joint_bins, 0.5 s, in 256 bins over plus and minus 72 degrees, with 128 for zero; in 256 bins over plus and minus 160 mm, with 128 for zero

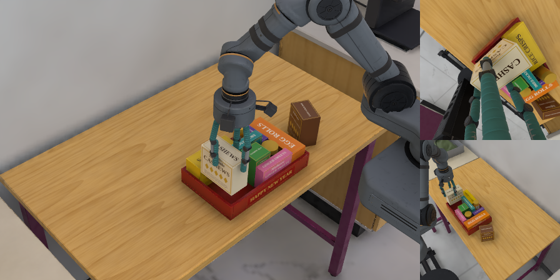R joints -4 -44 31 109 -11 47 -56, 454 275 171, -1 1 -100, 100 1 -1, 68. Torso joints 837. Base. Camera -321 1092 1216, 54 -52 -66, -68 -73 2

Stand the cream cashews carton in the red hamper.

129 126 139 130 133 112 133 129 128 128 128 128
